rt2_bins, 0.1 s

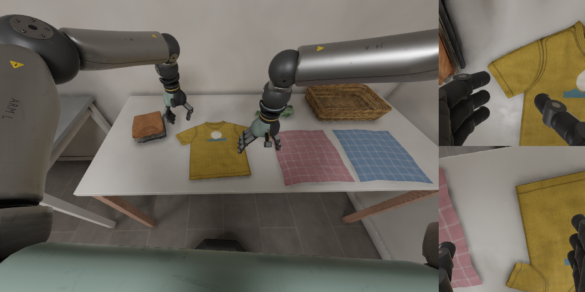R 502 -134 139, 0 0 -100, 0 100 0, 126, tips 0 -75 145, 23 74 147, 0 74 147, -23 74 147. L 666 210 127, 1 1 -100, 10 -99 0, 50, tips 0 35 145, 23 -33 147, 0 -33 147, -23 -33 147. Base. Camera 131 3 612, 61 3 -79, 4 -100 0

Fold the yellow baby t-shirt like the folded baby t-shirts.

0 128 128 128 128 128 128 0 128 128 128 128 128 128 128 128 128 128 128 128 124 124 128 128 128 128 155 128 128 128 128 128 128 128 128 128 128 128 128 132 132 128
